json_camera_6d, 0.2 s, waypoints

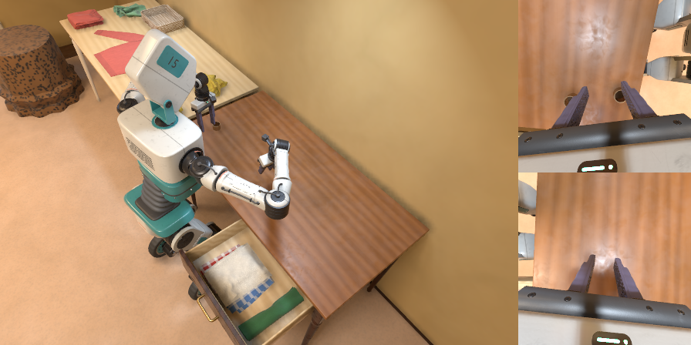R 29 -15 1624, -23 34 91, 86 -36 35, 40. L -267 -243 1761, 2 70 71, -61 57 -54, 70. Base. Camera 2118, 3 -64 -77
{"right": {"position": [0.029, -0.015, 1.624], "rotation": [-0.449, -0.868, 0.214, 0.863, -0.359, 0.355], "gripper": 0.040}, "left": {"position": [-0.267, -0.243, 1.761], "rotation": [0.789, 0.423, -0.445, -0.614, 0.572, -0.545], "gripper": 0.070}, "base": [0.000, 0.000, 0.000]}

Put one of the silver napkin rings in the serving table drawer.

{"right": {"position": [0.029, -0.015, 1.624], "rotation": [-0.449, -0.868, 0.212, 0.864, -0.360, 0.353], "gripper": 0.040}, "left": {"position": [-0.267, -0.243, 1.761], "rotation": [0.782, 0.427, -0.454, -0.623, 0.563, -0.543], "gripper": 0.070}, "base": [0.000, 0.000, 0.116]}
